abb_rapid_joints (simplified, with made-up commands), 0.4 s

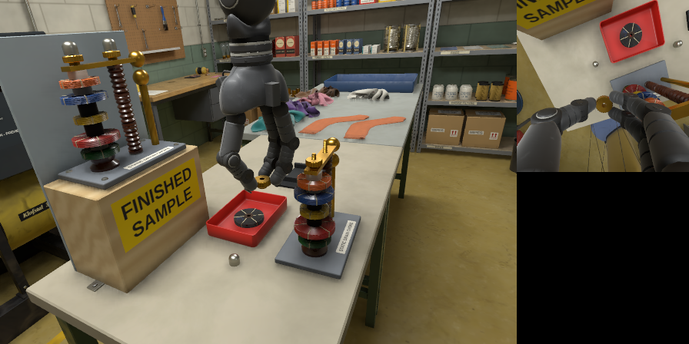R joints -26 132 18 123 -57 22 -77, 612 -441 1086, 1 -1 -100, -72 -69 0, 20, tips 0 -22 176, 15 20 178, -15 20 178. Torso joints 704. Base. Camera 560 31 1306, 11 -91 -41, -99 -8 -8
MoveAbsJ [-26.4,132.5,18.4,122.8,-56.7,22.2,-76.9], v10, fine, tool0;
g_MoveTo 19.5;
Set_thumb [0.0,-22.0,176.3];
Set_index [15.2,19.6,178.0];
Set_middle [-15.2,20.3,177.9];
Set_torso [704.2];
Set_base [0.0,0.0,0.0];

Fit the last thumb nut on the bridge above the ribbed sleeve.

MoveAbsJ [-14.1,130.4,11.1,124.5,-60.9,27.0,-108.3], v300, fine, tool0;
g_MoveTo 5.0;
Set_thumb [0.0,-12.4,173.0];
Set_index [15.2,12.6,175.5];
Set_middle [-15.2,13.0,175.3];
Set_torso [703.2];
Set_base [0.0,0.1,0.0];
